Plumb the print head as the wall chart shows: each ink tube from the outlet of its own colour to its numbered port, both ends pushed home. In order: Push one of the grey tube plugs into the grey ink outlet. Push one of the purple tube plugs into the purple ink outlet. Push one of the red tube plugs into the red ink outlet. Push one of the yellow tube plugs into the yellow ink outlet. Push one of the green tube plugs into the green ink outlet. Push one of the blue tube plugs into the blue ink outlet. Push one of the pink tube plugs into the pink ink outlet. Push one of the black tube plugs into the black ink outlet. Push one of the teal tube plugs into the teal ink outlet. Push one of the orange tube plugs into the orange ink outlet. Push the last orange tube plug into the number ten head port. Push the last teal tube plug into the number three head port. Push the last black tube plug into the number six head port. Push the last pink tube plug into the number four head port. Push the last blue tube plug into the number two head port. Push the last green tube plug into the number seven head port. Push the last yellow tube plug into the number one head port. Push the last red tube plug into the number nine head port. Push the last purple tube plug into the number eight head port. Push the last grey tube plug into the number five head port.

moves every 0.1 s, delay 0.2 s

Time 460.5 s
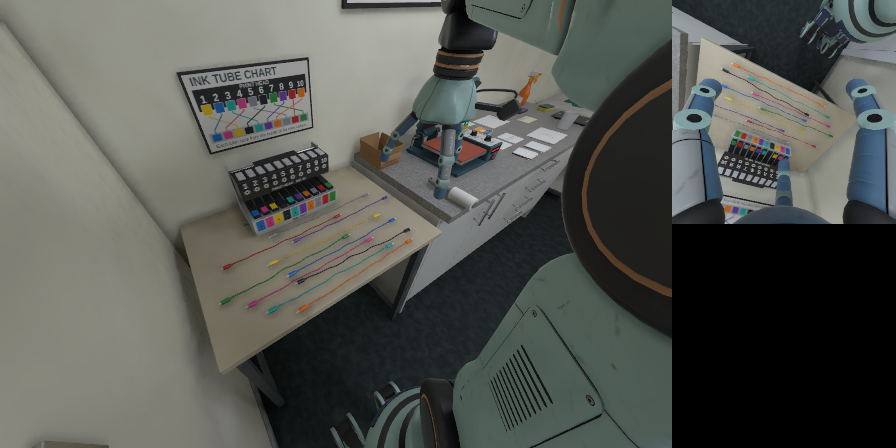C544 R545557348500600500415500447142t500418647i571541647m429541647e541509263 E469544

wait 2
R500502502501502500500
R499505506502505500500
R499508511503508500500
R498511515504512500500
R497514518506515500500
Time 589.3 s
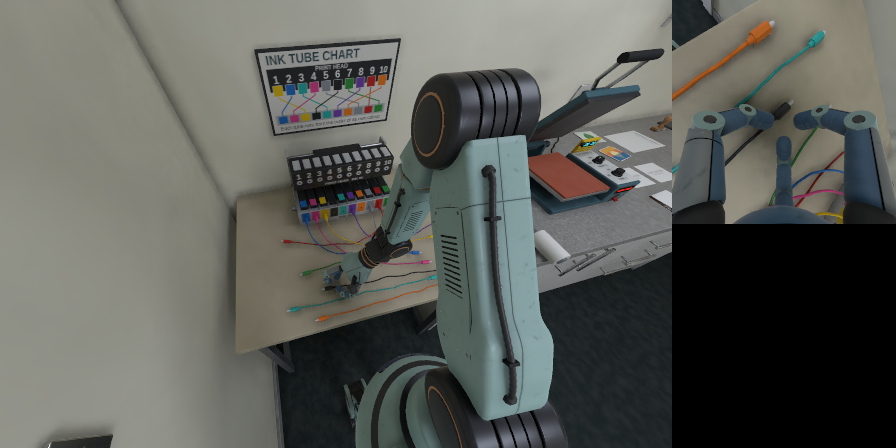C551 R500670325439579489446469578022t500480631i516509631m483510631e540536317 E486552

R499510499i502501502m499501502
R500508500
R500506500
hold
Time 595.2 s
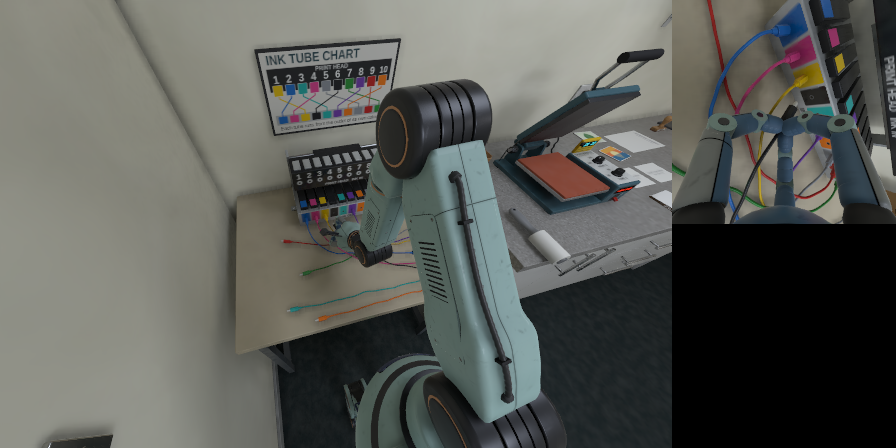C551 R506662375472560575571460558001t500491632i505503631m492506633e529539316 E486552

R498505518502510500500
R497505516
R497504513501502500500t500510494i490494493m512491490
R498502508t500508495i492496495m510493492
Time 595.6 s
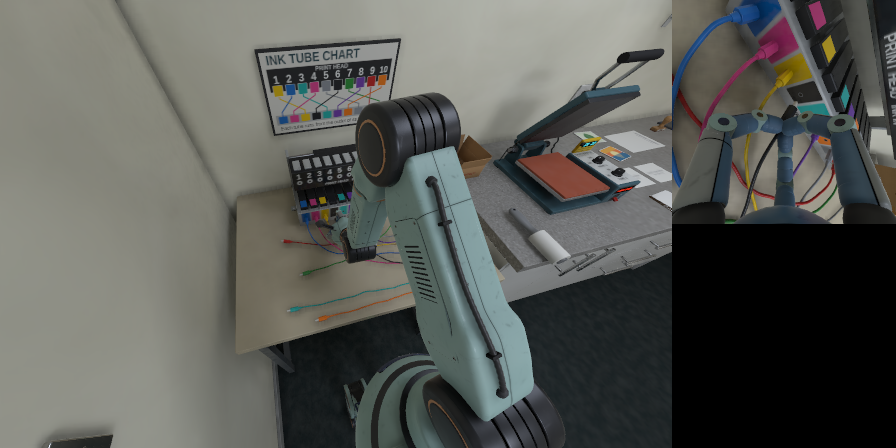C551 R505664382481558579577459549001t500491632i505503631m492506633e524543318 E486552

R499501503i492495494
Rm510492491
hold
hold
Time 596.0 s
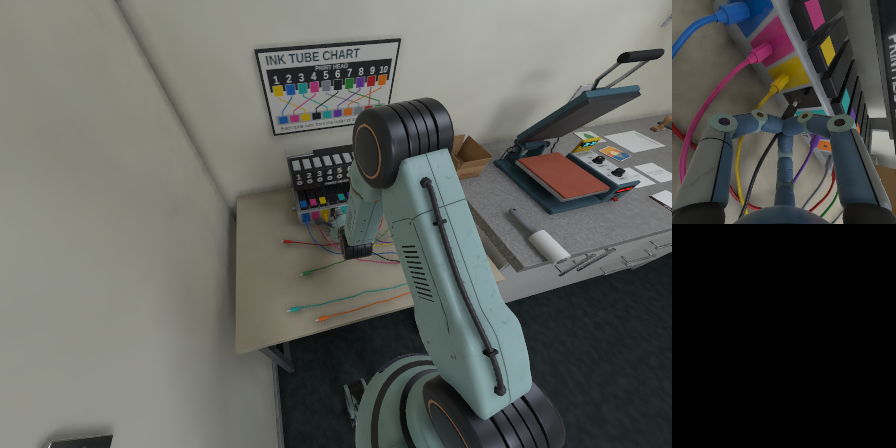C551 R504664384481558580578459548001t500491633i505503631m492506633e524544319 E486552

R499501501498504500500
R498501503497507499500
R497500503498505499500
R499500502
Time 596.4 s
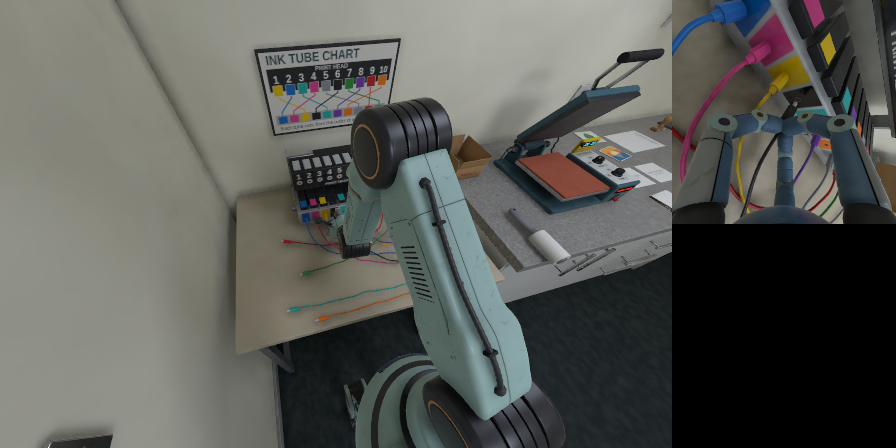C551 R504665385487560579580460544001t500491633i505503631m492506633e522544318 E486552

R500500504
R499500506
R498500507
R497500508
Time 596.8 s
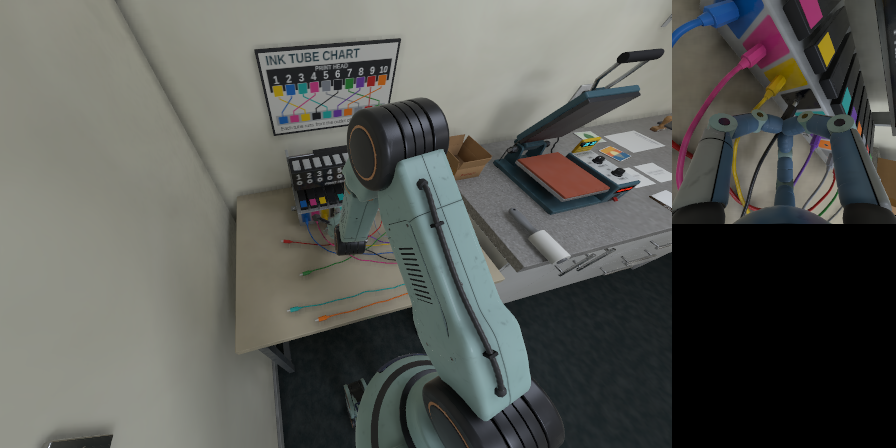C551 R504665387487560579580460544001t500491633i505503631m492506633e522544318 E486552

R497500510t500510494i490494493m512491490
R497500511t500511492i489494491m513491488
R497500513t500512492i488493490m515490487
R497500514
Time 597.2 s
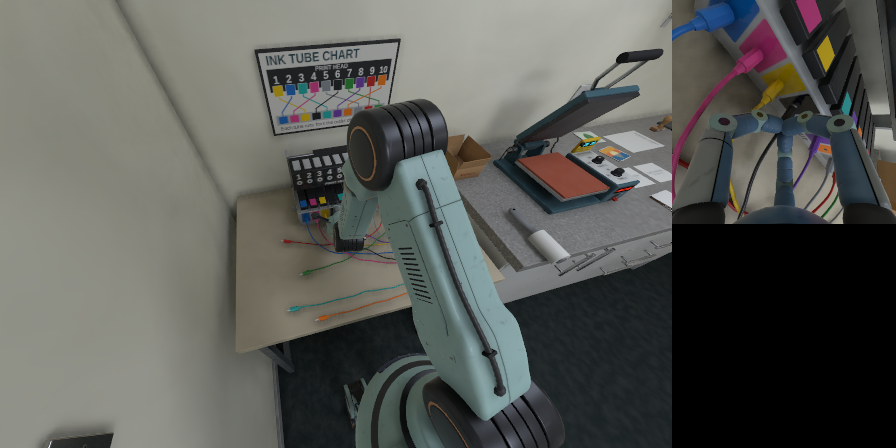C551 R503665389487561578580460544001t500491633i504503631m492506633e522544319 E486552

hold
hold
R498500506
R499500502
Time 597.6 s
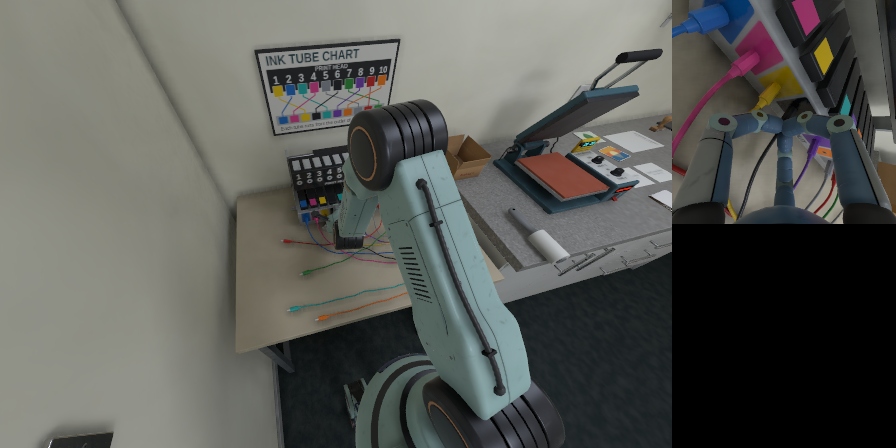C551 R503665390487561578580460544001t500491633i504503631m492506633e522545319 E486552

R500500500
R500500498
hold
hold
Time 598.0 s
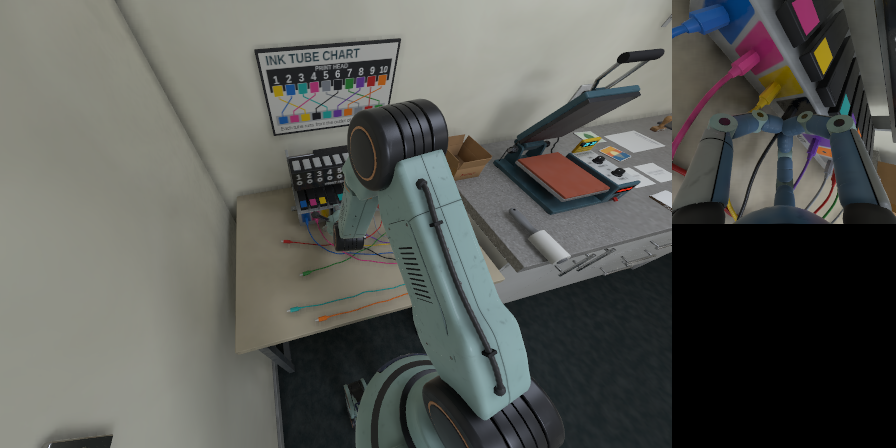C551 R503665389487560579580460544000t500491633i505503631m492506634e522544318 E486552

R501500499t500510492i489493491m513490488
Rt500509494i491494493m512491490
R500500499t500510492i489493491m513490488
Rt500511492i488493490m514490487
Rt500512491i487492489m515489486
hold
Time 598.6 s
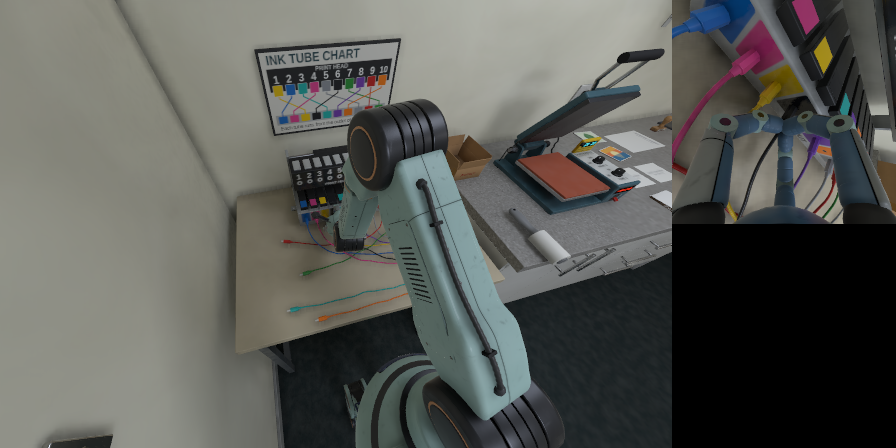C551 R503665389487560579580460544000t500491633i505503632m492506634e522544318 E486552

hold
Rt500508494i492495493m511492490
Rt500500497i501500498m502497495
Rt500495499i507504501m496500499
Rt500494499i508504501m495501499
Rt500493501m494501500
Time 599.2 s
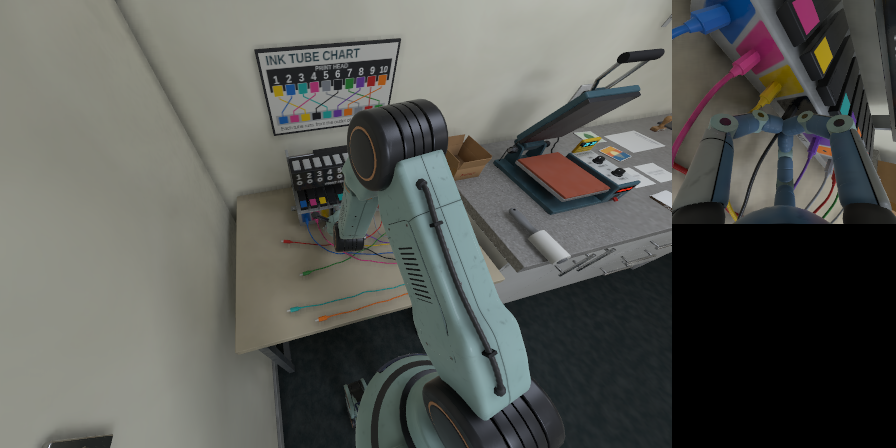C551 R503665388487560579580460544001t500491632i505503631m492506633e522544318 E486552

hold
Rt500495501m499500500
hold
Rt500497501
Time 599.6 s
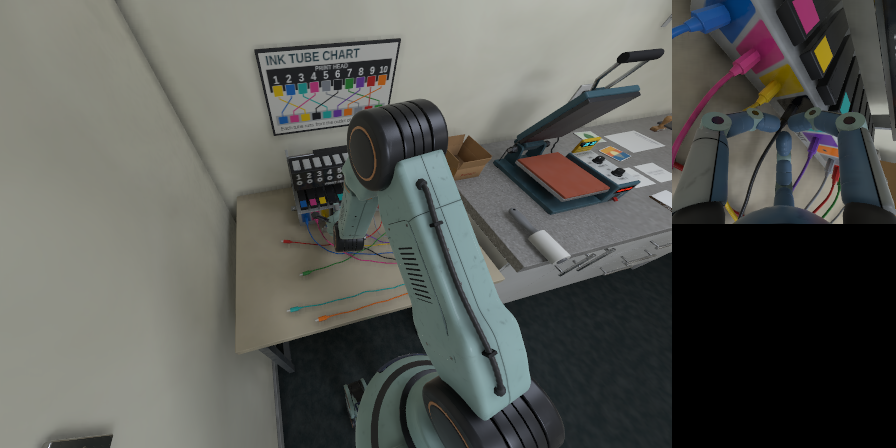C551 R503665388487560579581460544014t500485632i513507632m487507632e522544318 E486552

hold
Rt500498502
hold
hold
R500493496t500496501i502501500m498501500
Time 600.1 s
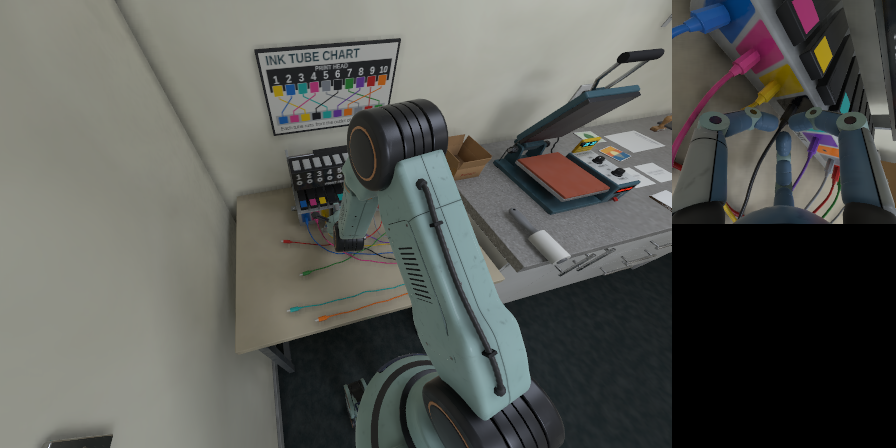C551 R503665388487560579581460544014t500484632i513507632m487507632e522544318 E486552

R502485491t500492501i505503500m495504500
R508480484500502500500t500491501i505503500
R515479479499506500500t500495499i505503500m495503500
R522484477498511500500t500500499
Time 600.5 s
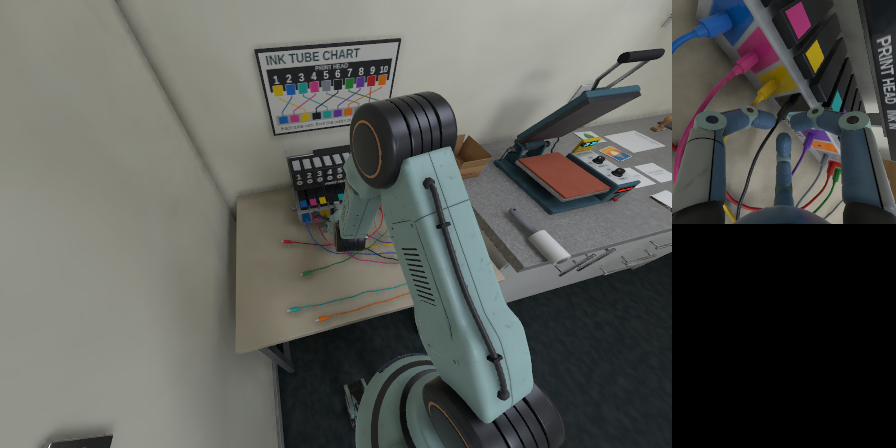C551 R506658383489560579581460542026t500476634i517510632m483510632e523539314 E486552

R527490477497516500500t500502499
R528496478497518500500
R528498479497519499500
R528500480497519499500
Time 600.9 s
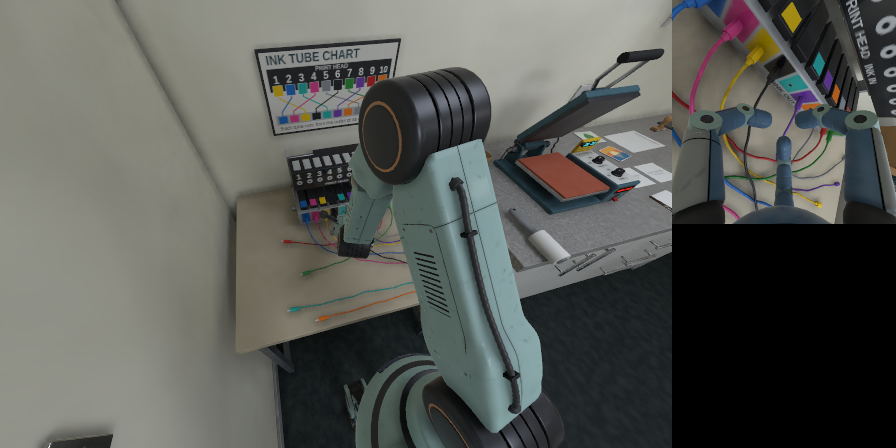C551 R516655374504563578588462527028t500477633i519511632m481511632e525532307 E486552

R528501480497519500500
R529502480496519501500
R529502481497519501500
R529502480497519501500
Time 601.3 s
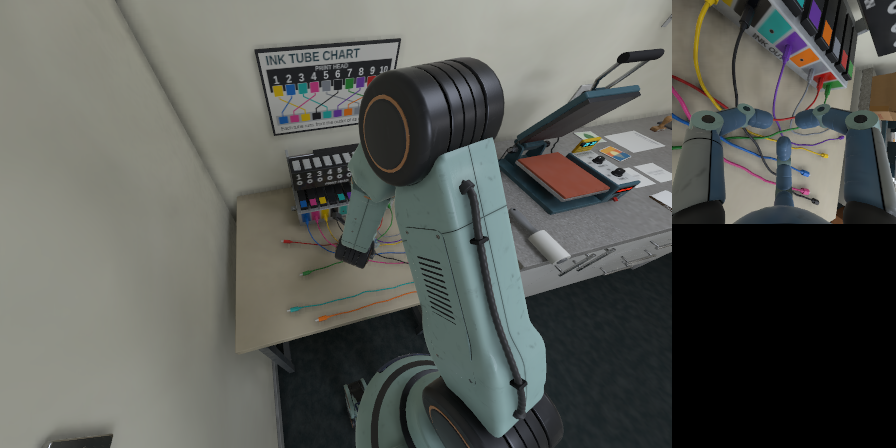C551 R531655364526567569593464500028t500478633i519511633m481511632e525529304 E486552

R529502480497519501500
R529502480497519501500
R529502480497519501500
R529502480497519502500
